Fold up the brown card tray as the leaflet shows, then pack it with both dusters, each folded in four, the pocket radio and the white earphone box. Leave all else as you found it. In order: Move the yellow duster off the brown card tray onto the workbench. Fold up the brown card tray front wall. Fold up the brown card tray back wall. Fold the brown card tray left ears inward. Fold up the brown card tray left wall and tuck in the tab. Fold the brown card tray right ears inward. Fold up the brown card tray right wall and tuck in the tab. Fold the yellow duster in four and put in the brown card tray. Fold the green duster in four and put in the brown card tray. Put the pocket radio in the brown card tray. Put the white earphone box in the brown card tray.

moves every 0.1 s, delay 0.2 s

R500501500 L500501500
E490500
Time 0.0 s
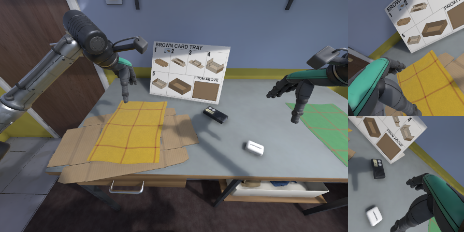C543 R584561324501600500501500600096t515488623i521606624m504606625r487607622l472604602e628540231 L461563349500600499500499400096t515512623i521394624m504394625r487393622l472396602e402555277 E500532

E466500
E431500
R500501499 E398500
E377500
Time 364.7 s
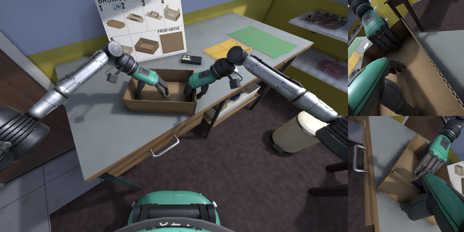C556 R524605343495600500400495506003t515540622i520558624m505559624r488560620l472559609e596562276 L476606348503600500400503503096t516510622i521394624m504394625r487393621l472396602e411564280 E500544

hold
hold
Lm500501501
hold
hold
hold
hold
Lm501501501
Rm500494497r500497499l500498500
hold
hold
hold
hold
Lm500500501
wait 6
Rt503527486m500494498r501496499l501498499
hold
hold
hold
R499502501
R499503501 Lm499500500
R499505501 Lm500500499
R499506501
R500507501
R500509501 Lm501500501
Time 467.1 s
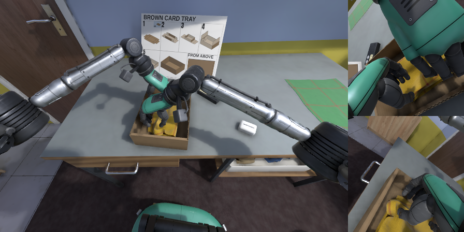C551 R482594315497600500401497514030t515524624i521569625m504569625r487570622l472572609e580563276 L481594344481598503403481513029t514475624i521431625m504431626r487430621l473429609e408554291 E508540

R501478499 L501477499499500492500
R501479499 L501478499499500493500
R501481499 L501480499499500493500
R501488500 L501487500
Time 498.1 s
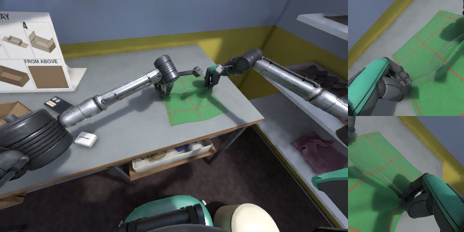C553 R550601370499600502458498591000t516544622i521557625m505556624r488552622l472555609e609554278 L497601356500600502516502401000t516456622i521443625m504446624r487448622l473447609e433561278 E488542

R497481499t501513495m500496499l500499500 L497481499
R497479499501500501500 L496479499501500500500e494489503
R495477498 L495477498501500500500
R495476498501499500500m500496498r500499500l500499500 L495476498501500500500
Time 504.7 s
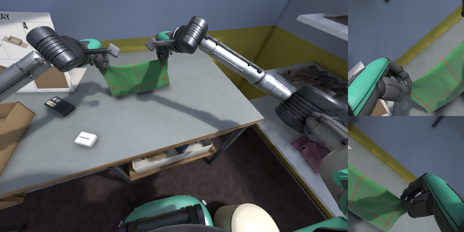C553 R493572371483592534461462584000t515545622i521557625m504555625r488551622l472553609e585559295 L440572353494593537515538409000t516456622i522443625m504446624r487448622l473447609e390557251 E488542

R505515485503500502500e514505490 L504515486503500500500e495503489
R505515485 L505515486503500500500
R505515485502500501500 L505515486503500501500
R505515485503500501500 L505515486503500501500
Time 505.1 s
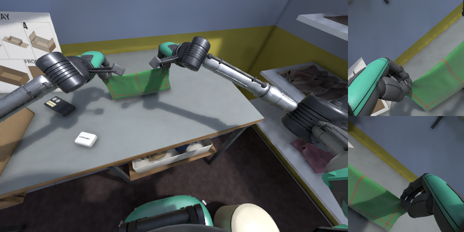C553 R495577365482590538462457582000t515545622i521557625m504555625r488551622l472553609e590561291 L442578348493591542515542411000t516456622i522443625m504446624r487448622l473447609e388560246 E488542

R505515485503500502500 L504515486503500500500
R505515485503500502500 L504515486504500500500
R504514486504500502500 L504514486504500501500
R504513486504500502500 L504513486504500501500
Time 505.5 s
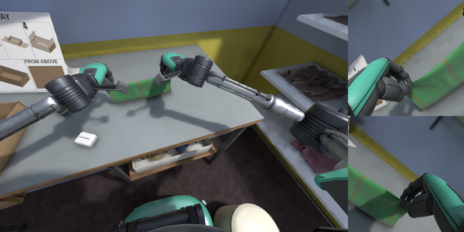C553 R497583359480589542462453580000t515545622i521557625m504555625r488551622l472553609e595565286 L444583342493589546514546413000t516456622i522443625m504446624r487448622l473447609e387562241 E488542

R505513486504500502500 L504513486505500501500
R505513486504500502500 L505514486505500501500
R505513486505500502500 L504513486505500501500
R505514487505500502500 L504513487505500501500
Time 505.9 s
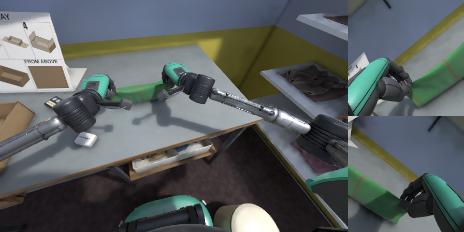C553 R499588354477585547464448577000t515545622i521557625m504555625r488551622l472553609e599568280 L446588336492585552514552416000t516456622i522443625m504446624r487448622l473447609e386565236 E488542

R504514486505500502500e508504488 L504513487505500501500
R504514487504500502500 L505513487505500500500
R504513486504500503500 L504513486505500500500e499503492
R505513487504500503500 L504514486505500501500
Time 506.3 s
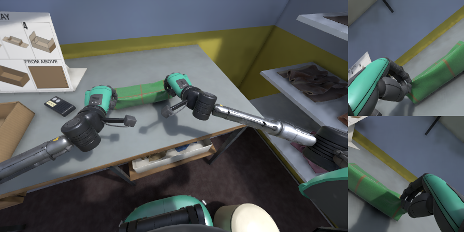C553 R501593348475581553465441573000t515545622i521557625m504555625r488551622l472553609e602570275 L447593331490581558513558420000t516456622i522443625m504446624r487448622l473447609e386568232 E488542

R505513487504501502500 L504513487505500501500
R504512488505501502500 L504513488505500501500
R504512489504500502500 L503512489504499501500
R504512490504500502500 L503511491504499501500
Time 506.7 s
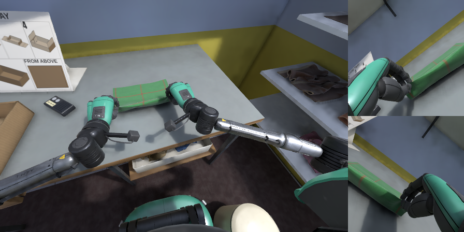C553 R502597343473577558467436570000t515545622i521557625m504555625r488551622l472553609e605573269 L449598326490577563512564424000t516455622i522443625m504446624r487448622l473447609e386570228 E488542

R503511492503500501500 L503510492503500500500
R502510493502500501500 L502510493503500500500
R502508494502500501500 L501509495503500500500
R502507495502500501500 L501507496502500501500
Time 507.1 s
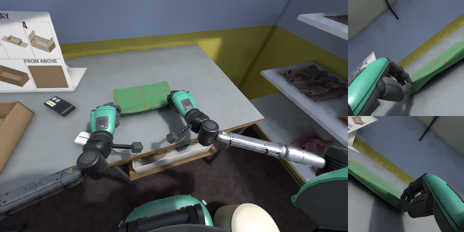C553 R503601339471573562469432566000t515545622i521557625m504555625r488551622l472553609e606575265 L450601322489573567512568428000t516455622i522443625m504446624r487448622l473447609e387572226 E488542

R501506497502500501500 L501505497
R501504498 L501504498501500500500
hold
L500502499
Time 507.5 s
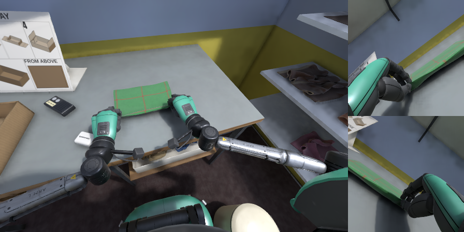C553 R504604337470571564470429564000t515545622i521557625m504555625r488551622l472553609e606576263 L451604321488571569511570430000t516455622i522443625m504446624r487448622l473447609e387573225 E488542

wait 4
Rt502513495
Rt501508497i500491497m500497499r500501500l500502500 L500500500t500492497i499509497m500502499r500499500l499499500
R500501499t500498500i500497499m500501500r500505500l500506500 L500500499t500502500i499502499m500498500r500495500l499495500
R500500499t500491502i500501500m500504501r500508500l500507500 L500500499t499509502i499498500m500496501r500492500l499492500
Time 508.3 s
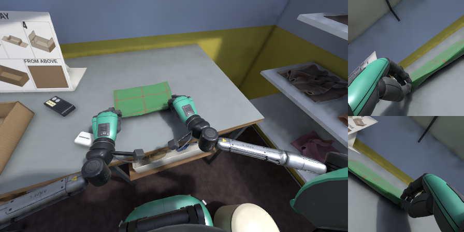C553 R504604337469571564470429564000t515544622i521557626m504555625r488551622l472553609e606576263 L451604320489571570512570430000t516456622i522443625m504446624r487448622l473446609e387573225 E488542

R501500498t500491502l500506500 L500500498t499510502m500495501l500494500
Rt500488502i500505500m500506500r500507500l500506500 Lt499512502i500495500m500494501r500494500l500494500
R501500498t500495501i500503500m500502500r500503500l500503500 L501500498t500506501i500497500m500497500
R501499497t500496500i500504500m500504500r500504500l500504500 L501499497t500504500i500496500m500497500r500496500l500496500
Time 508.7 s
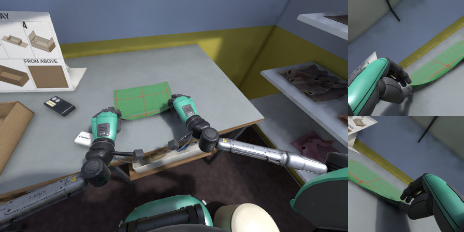C553 R504603336469571564470429564008t515535624i521558625m504559625r488559622l472561609e606576262 L451604320489571570512570430010t515465624i521441625m504441625r487440622l472439609e387573224 E488542

R501499496499500499500m500502500r500502500 L502498496499500500500m500498500l500497500
R502499494498500499500t500498500i500503500m500502500r500502500l500503500 L502498494498500500500
R502498492497500499500t500498500m500502500r500502500e505492502 L503498492497500500500t500502500i500498500m500498500r500498500l500498500
R503496492497500499500 L503497491496500499500r500499500
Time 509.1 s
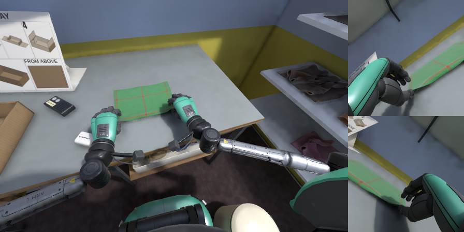C553 R505602335470572563469430565016t515531624i521562625m504563625r488563622l472565609e607575262 L452603318489572569512570429017t515469624i521437625m504437625r487437622l472435609e387573224 E488542

R502494493496500498500l500501500 L502496493495500499500t500501500
R501492497493500496500 L501493497492500499500
R499490501490500495500i500501500 L499490501489500498500
R498488504487500494500 L499487504486500498500e495488513
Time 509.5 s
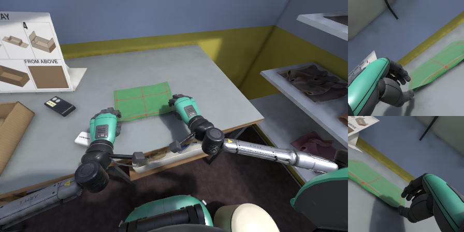C553 R506600332472577558467436569019t515530624i521563625m504564625r488564622l472566609e609572264 L452601316490577563513564424019t515470624i521436625m504436625r487436622l472433609e386571224 E488542

R497487506486500493500t500499500 L499488506485500498500
R496490509486499493500 L498490509485500498500
R495495512486499493500 L496495512485500497500
R494500516487499493500 L495499516485500497500
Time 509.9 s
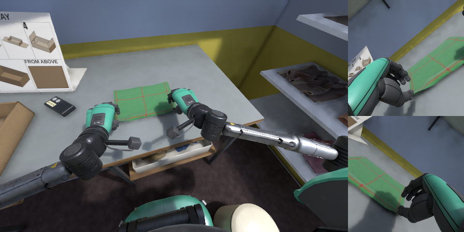C553 R505596334480588542463453580020t515529624i521564625m504564625r488565622l472567609e607568272 L452596317492588546514547413019t515470624i521436625m504436625r487436622l472433609e385568230 E488542

R493503518487500494500 L495503519486500498500
R493505520488500494500 L494506521486501498500
R493506520488500494500 L494506521487501498500
R494506519489500495500 L494505519488500498500
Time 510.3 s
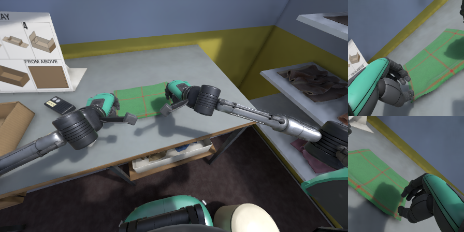C553 R503597341488596525459473587020t515529624i521564625m504564625r488565622l472567609e599567280 L450597324495596527516527405019t515470624i521436625m504436625r487436622l472433609e387566237 E488542

R494505516490500495500 L495505516489500498500
R496503511493500497500 L497504511492500498500
R498502506496500498500 L498502506496500499500
L499502502
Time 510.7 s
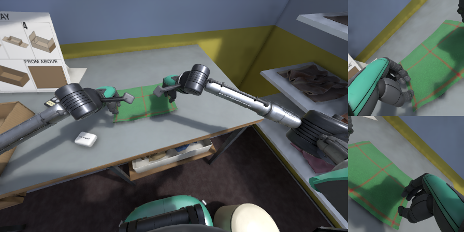C553 R501599347495599510458488590020t515529624i521564625m504564625r488565622l472567609e592567287 L448599330498599511516512402019t515470624i521436625m504436625r487436622l472433609e389566243 E488542

R500501501
L500501500
hold
hold
L500501500
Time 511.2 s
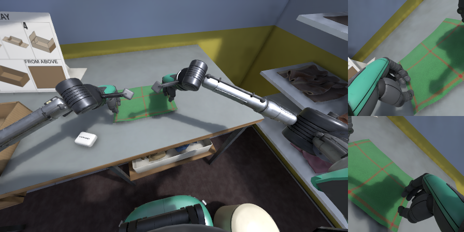C553 R501599348495599509458490590020t515529624i521564625m504564625r488565622l472567609e591567288 L448599331498599510516511402019t515470624i521436625m504436625r487436622l472433609e390566244 E488542

R500503501 L500503501499500500500
R499506503498500499500 L501506504498500500500e501498505
R498509505497500499500 L501508506497500499500
R497510506497500498500 L501509507496500499500
R497511506497500498500 L501510508496500499500
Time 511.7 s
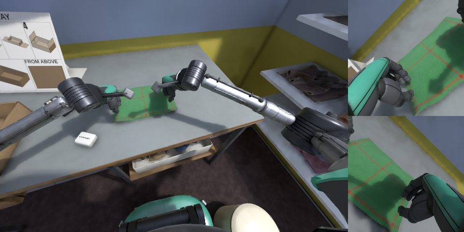C553 R500601349496600507458492590020t515529624i521564625m504564625r488565622l472567609e589567288 L448601332499600508516508402019t515470624i521436625m504436625r487436622l472433609e390565245 E488542

R497510506497500499500 L501510507497500500500
R498509505498500499500 L501509505498500500500
R499508503 L501508503
R500507500499500500500 L501507501
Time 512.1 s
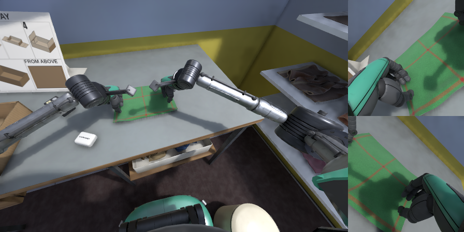C553 R499604351498600503457497590020t515529624i521564625m504564625r488565622l472567609e586568289 L448605335499600503516503401019t515470624i521436625m504436625r487436622l472433609e393566248 E488542

R500506499e501498501 L500506500
R500505500500500500500 L500505500
hold
R500503500
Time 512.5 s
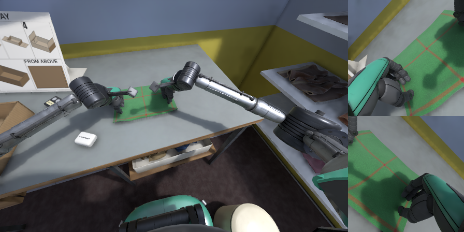C553 R499607351499600502457497590020t515529624i521564625m504564625r488565622l472567609e586568290 L448607335499600503516503401019t515470624i521436625m504436625r487436622l472433609e393567248 E488542

L500502499
Lt500501500
hold
L500502500
hold
Lt500502501
R500502499 L500502499
R501502497 L501502497
R502502495 L502502495
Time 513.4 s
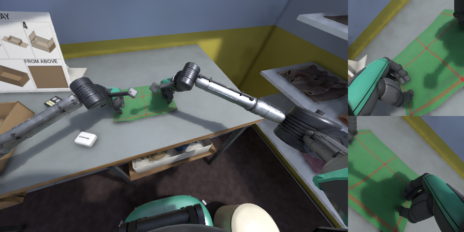C553 R499607351499600502457497590020t515529624i521564625m504564625r488565622l472567609e586568290 L448607335499600503516503401019t515470624i521436625m504436625r487436622l472433609e393567248 E488542

R502501494 L502502494
R502501493 L502502493t500503501
R502501494 L502502493
R502501494 L502502493t500504501
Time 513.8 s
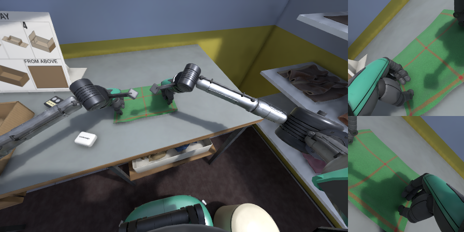C553 R500607349499600502457497590019t515531624i521564625m504564625r488565622l472567609e588568289 L449607333499600503516503401018t515469624i521436625m504436625r487436622l472433609e393567247 E488542

R502502493 L502502493
R502502493t500498501 L502502493t500505501
R502502493t500497501 L502502493
R502502494 L502502494t500506500
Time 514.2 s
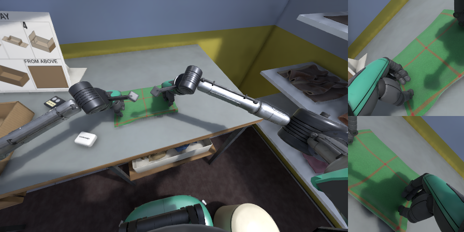C553 R501607347499600503457497590018t515531624i521564625m504564625r488565622l472567609e589568288 L450607331500600503516503401018t515469624i521436625m504436625r487436622l472433609e392568246 E488542

R502501494 L502502494
R502500495 L502501494
R501497496t499496501 L501498496t501504501
R501494499 L500494499t501502501r500501500l500501500
